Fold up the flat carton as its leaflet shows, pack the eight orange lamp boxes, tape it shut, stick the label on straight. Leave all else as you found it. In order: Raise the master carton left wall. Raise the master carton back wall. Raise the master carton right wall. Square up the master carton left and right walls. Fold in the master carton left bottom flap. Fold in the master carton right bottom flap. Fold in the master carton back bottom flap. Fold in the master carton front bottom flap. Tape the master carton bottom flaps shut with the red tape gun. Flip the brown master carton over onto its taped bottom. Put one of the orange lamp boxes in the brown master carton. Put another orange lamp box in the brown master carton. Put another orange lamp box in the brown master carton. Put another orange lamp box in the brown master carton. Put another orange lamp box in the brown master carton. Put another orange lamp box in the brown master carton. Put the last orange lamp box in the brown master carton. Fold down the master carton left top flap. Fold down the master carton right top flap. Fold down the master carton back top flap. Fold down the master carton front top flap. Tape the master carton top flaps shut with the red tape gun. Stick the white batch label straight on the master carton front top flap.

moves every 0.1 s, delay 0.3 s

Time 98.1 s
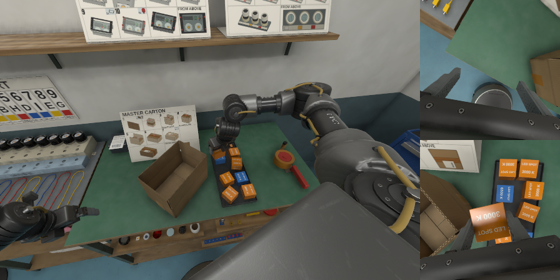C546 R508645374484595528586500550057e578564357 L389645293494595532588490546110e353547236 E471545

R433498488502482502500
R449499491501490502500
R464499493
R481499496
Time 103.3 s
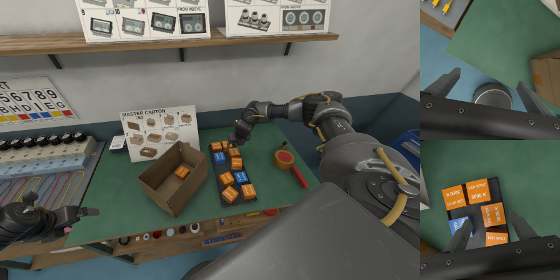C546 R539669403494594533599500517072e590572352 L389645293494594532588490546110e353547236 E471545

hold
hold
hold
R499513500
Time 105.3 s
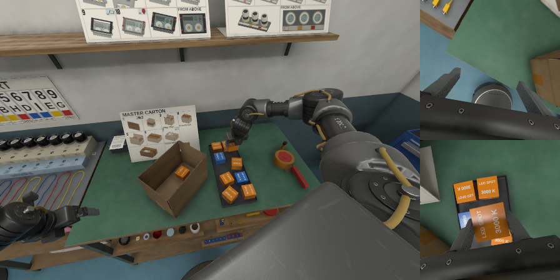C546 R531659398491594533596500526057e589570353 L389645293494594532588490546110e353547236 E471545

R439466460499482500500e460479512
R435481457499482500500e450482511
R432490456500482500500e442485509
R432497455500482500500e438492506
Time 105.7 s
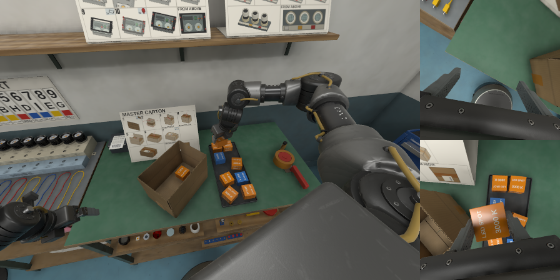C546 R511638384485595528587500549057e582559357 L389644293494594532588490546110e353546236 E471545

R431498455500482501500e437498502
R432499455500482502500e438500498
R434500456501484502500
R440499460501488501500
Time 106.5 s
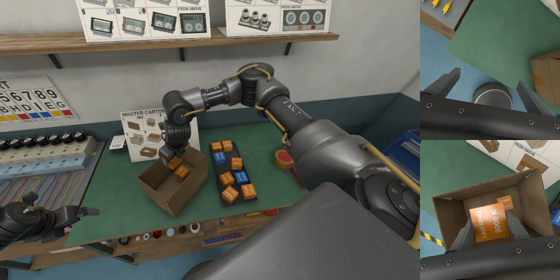C546 R461635352473594520558500581057e535554358 L390645293494594532588490546110e354547236 E471545

hold
R500500500
hold
hold
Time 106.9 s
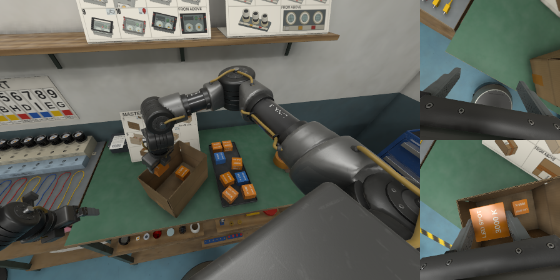C546 R448635343472594519555500583057e521555354 L390645293494594532588490546110e354547236 E471545

R501514500
R502531500
R502547500
R501552500
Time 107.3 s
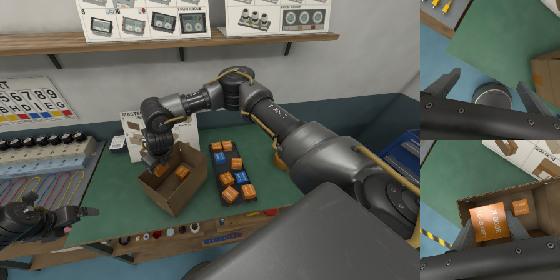C546 R447635343471594519555500583057e521555354 L390645293494594532588490546110e354547236 E471545

R501557500e500537495
R501557500500500500500
R500553499
R500545499
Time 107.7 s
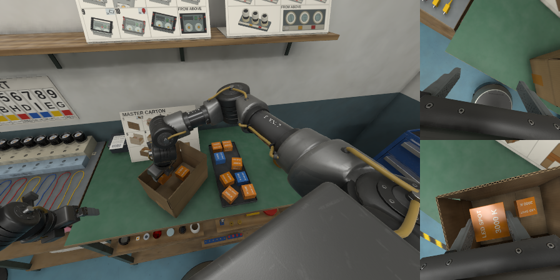C546 R448654343472594519556500583057e521567353 L390645293494595532588490546110e354547236 E471545

R500534500
R501523500
R501512500
hold
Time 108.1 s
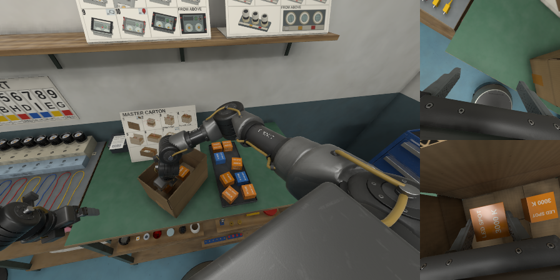C546 R448675343472594519555500583057e520581350 L390645293494594532588490546110e354547236 E471545

hold
hold
R500500500
R500503500
R500505500
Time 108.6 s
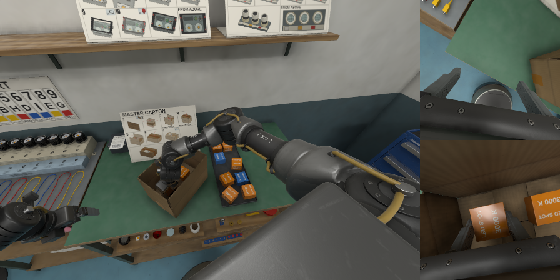C546 R448680343472594519555500583057e520585348 L390645293494594532588490546110e354547236 E471545

R500506500
R499506500
R500506499
R500506499
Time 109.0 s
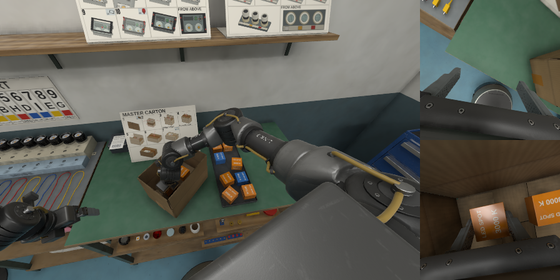C546 R448681343472594519555500583057e520586348 L390645293494594532588490546110e354547236 E471545

R500506500
R500505500
R500505500
R500505500
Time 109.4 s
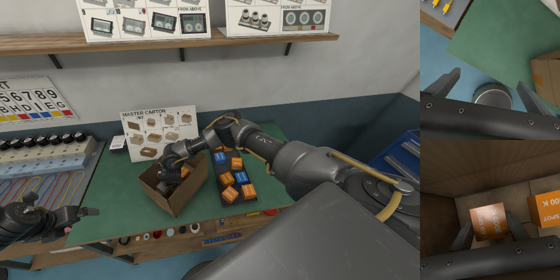C546 R448684343472594519555500583057e520588347 L390645293494594532588490546110e354547236 E471545

R500504500
R500500500
hold
hold
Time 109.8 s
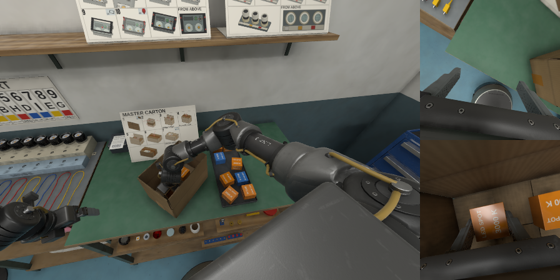C546 R447686343472594519555500583057e519589347 L390645293494594532588490546110e354547236 E471545

hold
hold
hold
R500500500500500500515
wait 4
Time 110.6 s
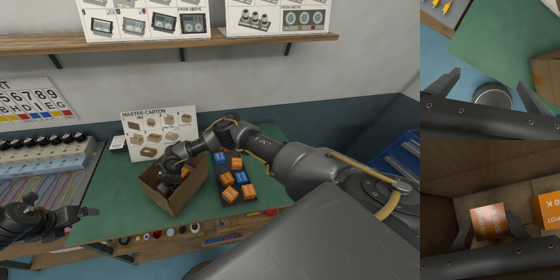C546 R447686343472594519555500583065e519589347 L390645293494594532588490546110e354547236 E471545

hold
R500483500
R500464500
R499445501
R500436500
R500427500
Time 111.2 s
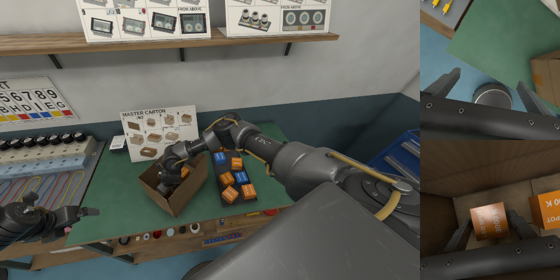C546 R448684343472594519555500583072e520588347 L390645293494594532588490546110e354547236 E471545

R502425500
R510426500e508446510
R524435500499501499500e518443510 Le500501500
R547458499495506498500e535454512
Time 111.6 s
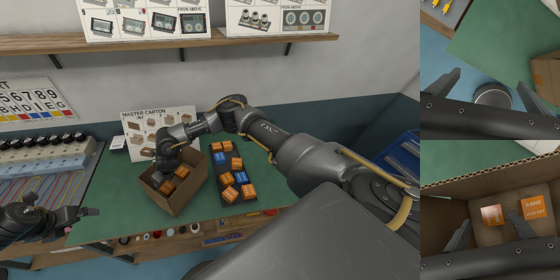C546 R447659343471594519555500583072e521573352 L390645293494594532588490546110e354547236 E471545

R567483499491512496500e549473513
R579501498489516495500e558482512
R580509498489518495500e560491509
R579515497489518495500e561502505
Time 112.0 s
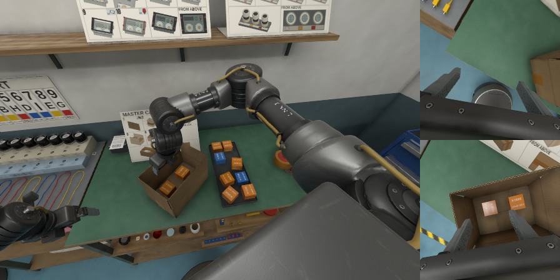C546 R457634343472594518558501582072e529552357 L390645293494595532588490546110e354547236 E471545

R576520496490518494500
R576526496490518493500
R573529497491518493500
R573534498491518493500
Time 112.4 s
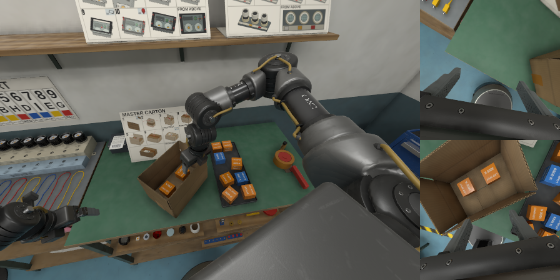C546 R484635342480597511573507568072e552548360 L389645293494595532588490546110e353547236 E471545

R571536498492518493500
R570536497493518492500e552519483
R567536497494518492500e547518481
R556537498495513494500
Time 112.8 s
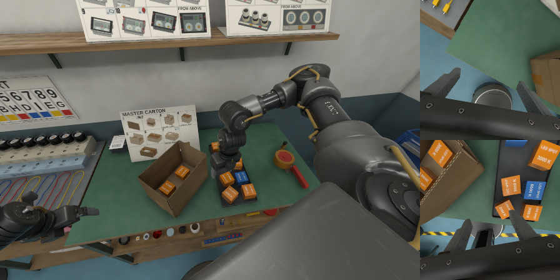C546 R518647341491600501590508543072e577556358 L390644293494594532588490546110e353547236 E471545

R543539498497508496500
R523534500
R509529500
R501517500
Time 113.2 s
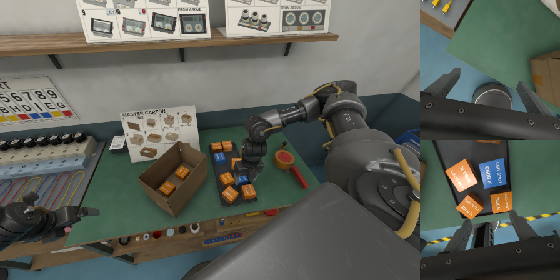C546 R542661340500600493598502522072e597565350 L389645293494594532588490546110e353547236 E471545

R499506500
hold
hold
R500500500
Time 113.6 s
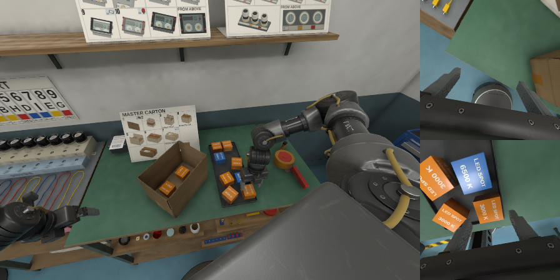C546 R550675339502600491598500518072e600571348 L390645293494594532588490546110e353547236 E471545

R500507500500501500500
R499520500
R499528499500501500500
R500529499
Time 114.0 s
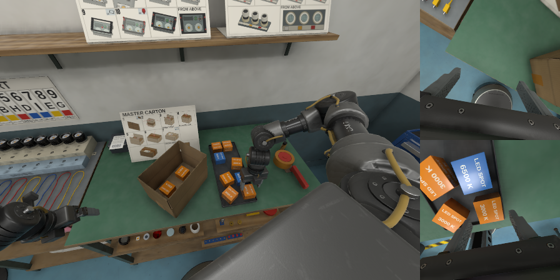C546 R550675340502600491598500518072e599571348 L389645293494594532588490546110e353547236 E471545

R501521500500501500476
hold
R500502500
hold
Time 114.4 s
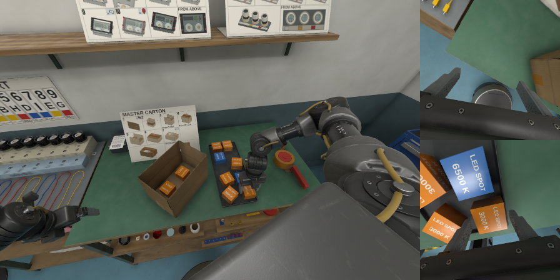C546 R550684339502600491599500517072e597577348 L390645293494594532588490546110e354547236 E471545

hold
hold
R500492500
R500477500
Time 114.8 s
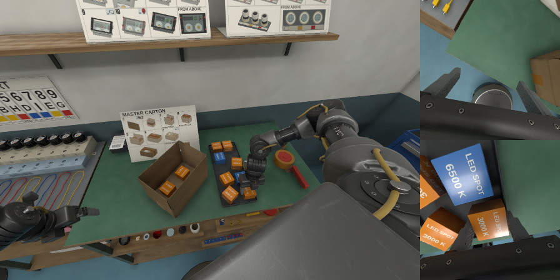C546 R550687340502600491599500516057e596578348 L390645293494594532588490546110e353547236 E471545

R494461501500497500500e503477504
R485449503500492500500e493470509
R470445506500486500500
R456445510500481500500
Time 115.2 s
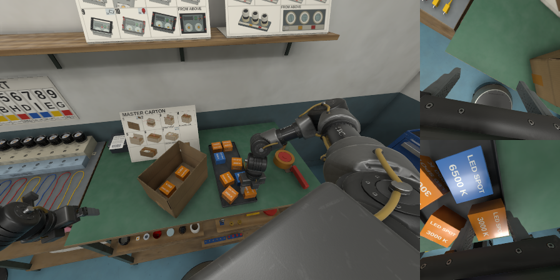C546 R550685339501600491599500516057e598576348 L390645293494595532588490546110e353547236 E471545

R446447512500477499500
R443448513500476499500e441458521
R442450513500477500500e437452514
R440453514500477500500e437450508
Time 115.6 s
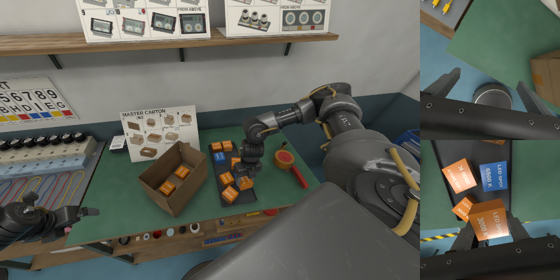C546 R539662342502600492595501533057e591565353 L389645293494594532588490546110e353547236 E471545

R437463515500477500500e433462502
R432475517500477500500
R431487516500480500500
R437495515500485500500
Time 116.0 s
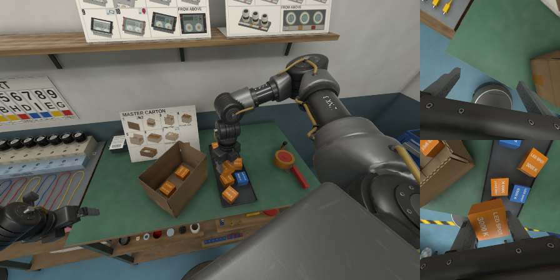C546 R516642348505600493579500562057e567547359 L390645293494595532588490546110e354547236 E471545

R448499512500491500500
R461500509501496500500
R476500506
hold
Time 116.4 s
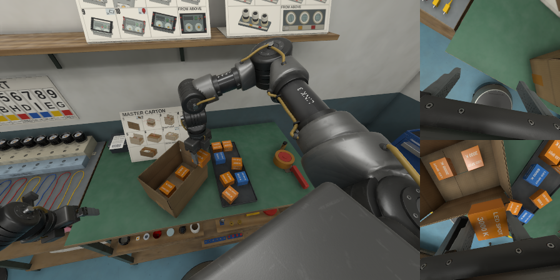C546 R489635354507600494559500581057e540540358 L390645293494595532588490546110e354547236 E471545

R499501501500500501500
hold
hold
R500516500
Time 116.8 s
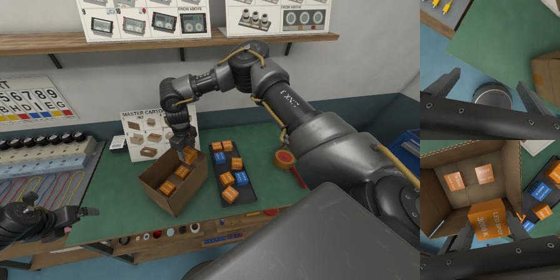C546 R478635357508600495556499583057e528541355 L390645293494594532588490546110e354547236 E471545

R500535499
R500552499
R500560500
R501565501
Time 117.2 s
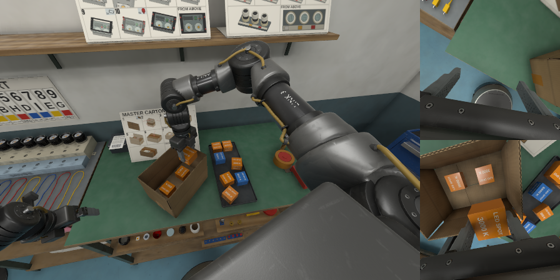C546 R478637357507600495556500583057e528542356 L390645293494594532588490546110e353547236 E471545

R501565500e488543494
R500560500
R500552500
R500540500
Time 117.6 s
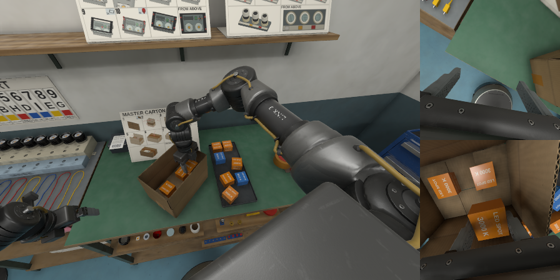C546 R478661357508600495556500583057e525559355 L390645293494594532588490546110e354547236 E471545

R500528500500500500515
R500514500
R501505500
hold
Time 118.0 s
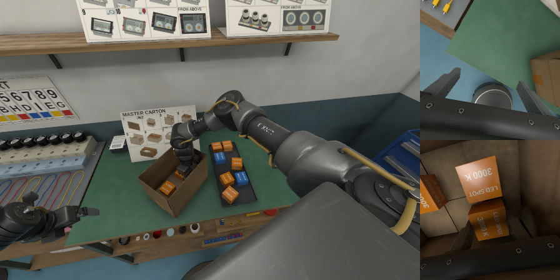C546 R478682357507600495556500583057e520574351 L390645293494594532588490546110e354547236 E471545

R500500500
hold
hold
hold
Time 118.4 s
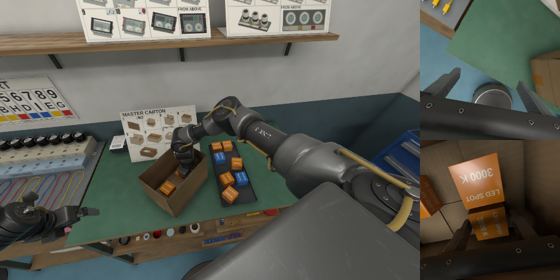C546 R478686357507600495555500583072e519577350 L390645293494594532588490546110e354547236 E471545

R500483500
R500464500
R500444500
R501434499
R500426500
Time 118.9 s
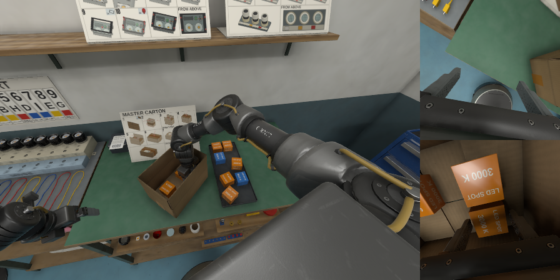C546 R478682357508600495555500583072e519576351 L390645293494595532588490546110e354547236 E471545

R502424500500499500500e512444504
R511427504500496500500
R525435509500493500500
R546461518499489499500
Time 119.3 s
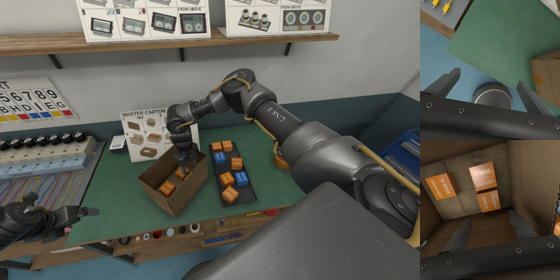C546 R478656357507600495555500583072e525558355 L390645293494594532588490546110e353547236 E471545

R563489526499487499500
R571513529499486499500
R568524529500486500500
R564535527500485500500
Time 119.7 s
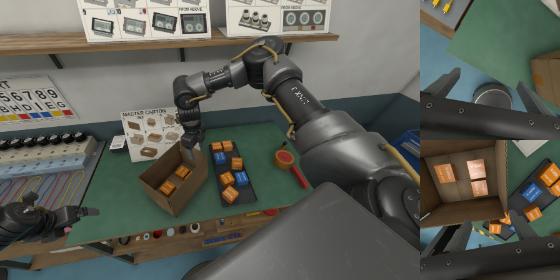C546 R491634362508600497545499589072e538539358 L390645293494594532588490546110e354547237 E471545

R559542524500485500500
R557546523500486500500e538533499
R554547523501487500500e537537497
R546546519501489500500e529536496
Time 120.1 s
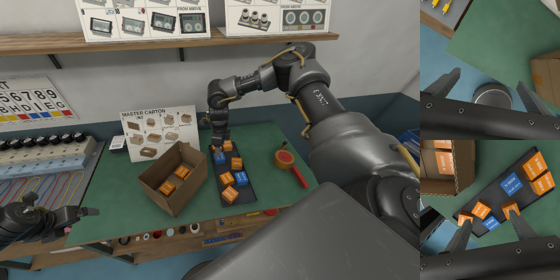C546 R517645373508600498526500597072e560543359 L389645293494594532588490546110e353547236 E471545

R535544514501492500500
R519539508
R506531503
R498517500
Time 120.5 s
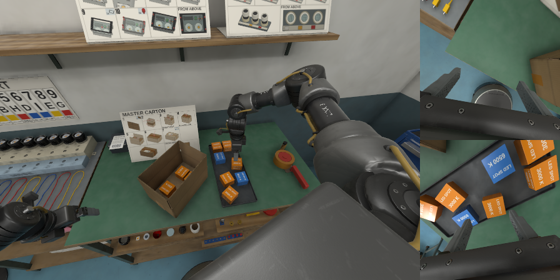C546 R538664381508600499509500600072e574557358 L389645293494594532588490546110e353547236 E471545

R499506499500500500500
hold
hold
hold
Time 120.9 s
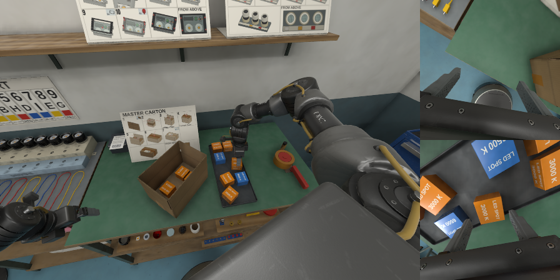C546 R541675383509600500507500600072e575565358 L390645293494595532588490546110e354547236 E471545

R499513501
R499525502
R500530501
R500525501500500500476
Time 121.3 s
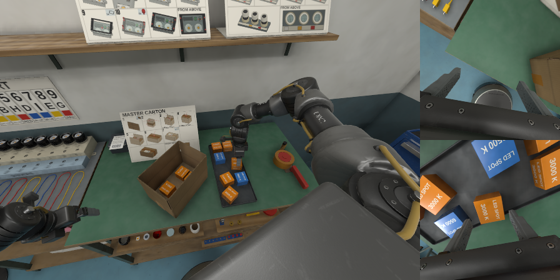C546 R541676383508600500507500600072e574565358 L389645293494594532588490546110e353547236 E471545

R501515499
R500506499
hold
hold
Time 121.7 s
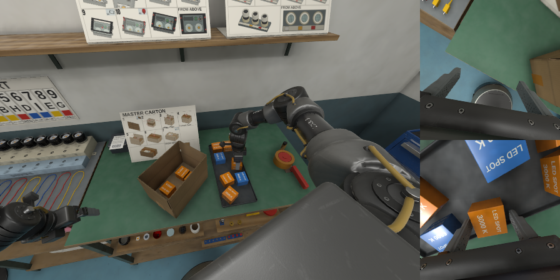C546 R541687383509600499507500600069e570573357 L390645293494595532588490546110e353547236 E471545

hold
R500497500
R500484500
R498467499
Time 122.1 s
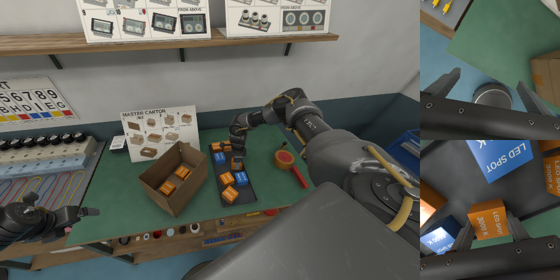C546 R541687383509600499507500600057e570574358 L390645293494594532588490546110e354547236 E471545

R492449495500502500500
R485438489500505500500
R474432483500509500500
R466431478500511500500
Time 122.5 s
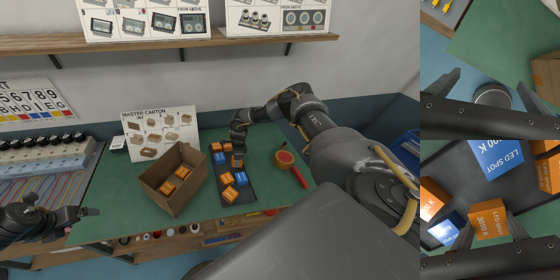C546 R540679383508600500508500600057e572569358 L390645293494595532588490546110e353547236 E471545

R458437473499512499500
R450444469499512499500e468462503
R443458464499512500500e454465502
R437470460499513500500e445469500
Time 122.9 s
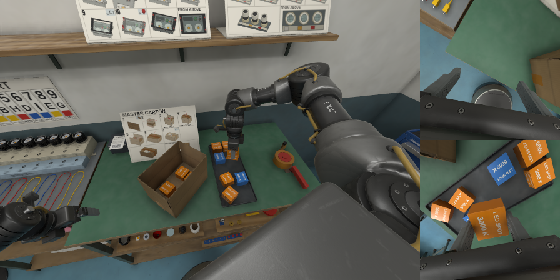C546 R530652376508600500520499598057e575555358 L389645293494595532588490546110e353547236 E471545

R434484457499513500500e438484498
R431493456499512500500e433495495
R432500456499512500500e432503491
R433500457500512500500e432496485
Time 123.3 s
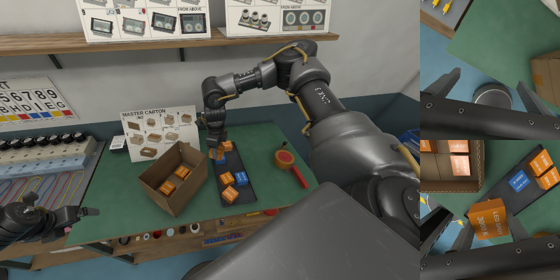C546 R506636361508600498537499593057e559541359 L390645293494594532588490546110e353547236 E471545

R438500460500509500500e436496481
R444499464500506500500e444500480
R457500472e459503483
R470500481500501501500e472503487
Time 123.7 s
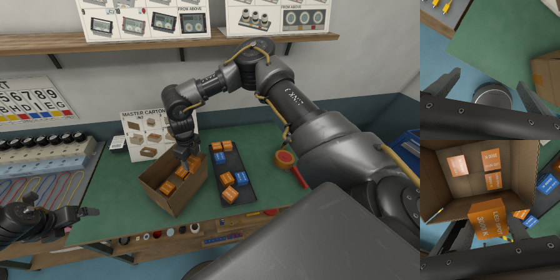C546 R479635344508600496552499586057e531539356 L390645293494595532588490546110e354547236 E471545

R484500490e486501493
hold
hold
hold
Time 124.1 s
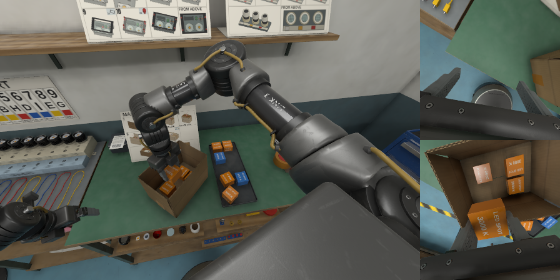C546 R463635334508600496555499584057e513540349 L390645293494594532588490546110e354547236 E471545

hold
R500516501
R500535501
R501553501
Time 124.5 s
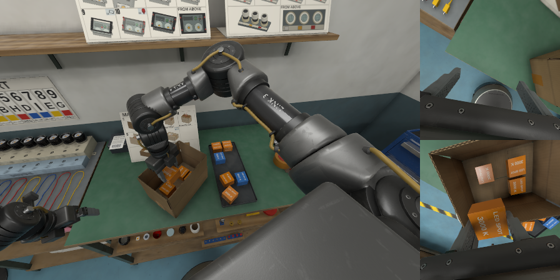C546 R462636333507600495555500583057e511540348 L390645293494594532588490546110e353547236 E471545

R501559501
R501564500
R500563500
R500559499
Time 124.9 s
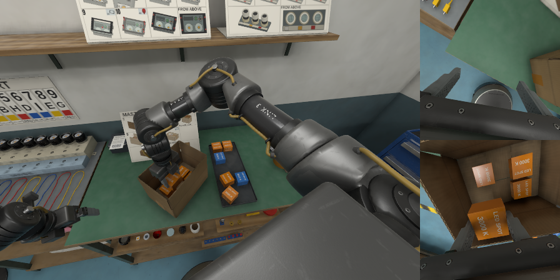C546 R462651334508600495555500584057e509549348 L390645293494594532588490546110e354547236 E471545

R500553499e492537489
R500541500
R500528501500500500515
R500514500
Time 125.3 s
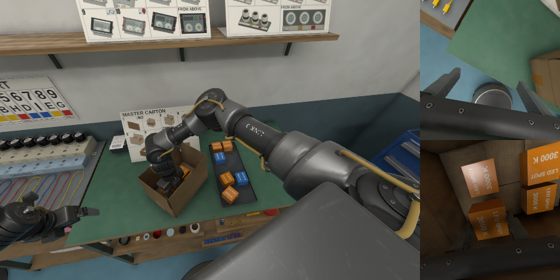C546 R462673334508600495555500584057e506568345 L390645293494594532588490546110e354547236 E471545

hold
hold
hold
hold
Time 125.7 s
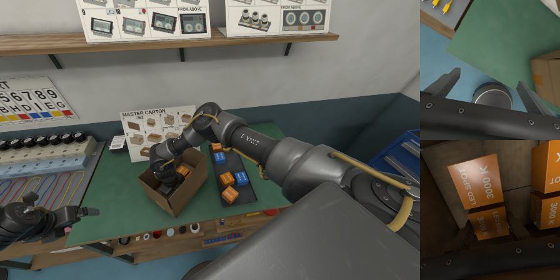C546 R462686334508600495555500584067e504577342 L390645293494594532588490546110e354547236 E471545

R500482500
R500462500
R500442500
R501432499
R501425500
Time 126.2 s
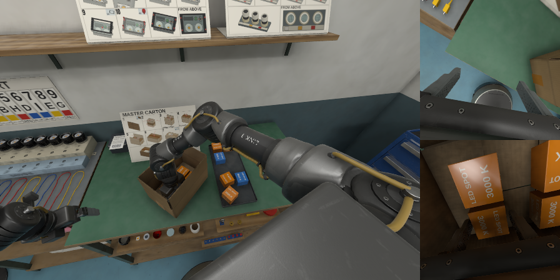C546 R462684333508600495555500584072e504575343 L390645293494595532588490546110e354547236 E471545

R502422502e514441508
R511428512e520445507
R522437525500502500500e532452510
R536462542503508501500e545468515
